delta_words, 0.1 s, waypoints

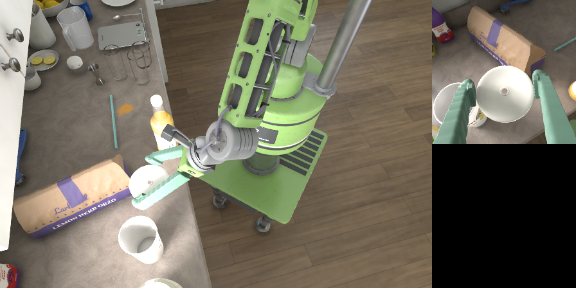R -176 719 334, -65 75 9, 15 1 99, 104. Camera 968, 0 85 53, 100 0 0

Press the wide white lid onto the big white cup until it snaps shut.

R right 46 down 1 near 59 ccw 11 tipleft 2 close 6
